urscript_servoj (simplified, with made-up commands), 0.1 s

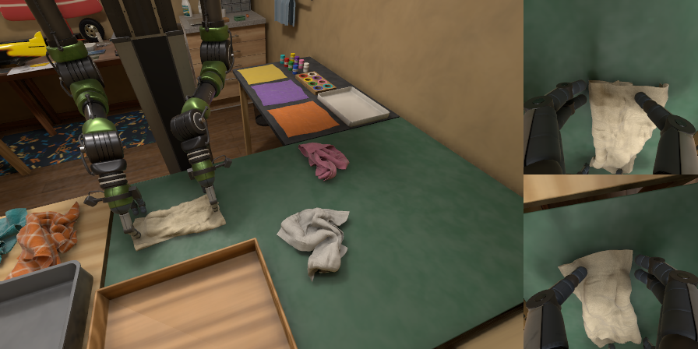R joints -13 -6 91 -14 -47 -159, 483 -151 31, 0 0 -100, -100 5 0, 67, tips 0 -43 146, 12 42 146, -12 42 147. L joints -26 -4 89 -24 -51 -140, 468 70 32, 0 0 -100, 100 6 0, 68, tips 0 43 146, 12 -42 147, -12 -42 147. Torso joints 737. Base. Camera 986 84 600, -69 21 -70, 32 95 -4
right: servoj([-0.2209, -0.0963, 1.5797, -0.2386, -0.8178, -2.7720])
right: rq_move(119)
right: set_thumb([0.000, -0.043, 0.146])
right: set_index([0.012, 0.042, 0.146])
right: set_middle([-0.012, 0.042, 0.147])
left: servoj([-0.4593, -0.0628, 1.5463, -0.4273, -0.8981, -2.4503])
left: rq_move(117)
left: set_thumb([0.000, 0.043, 0.146])
left: set_index([0.012, -0.042, 0.147])
left: set_middle([-0.012, -0.042, 0.147])
set_torso([0.737])
set_base([0.000, 0.000, 0.0000])

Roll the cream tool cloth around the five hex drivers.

right: servoj([-0.2214, -0.0941, 1.5484, -0.2461, -0.7888, -2.7621])
right: rq_move(118)
right: set_index([0.012, 0.041, 0.146])
left: servoj([-0.4628, -0.0633, 1.5176, -0.4414, -0.8711, -2.4280])
left: rq_move(116)
left: set_thumb([0.000, 0.044, 0.146])
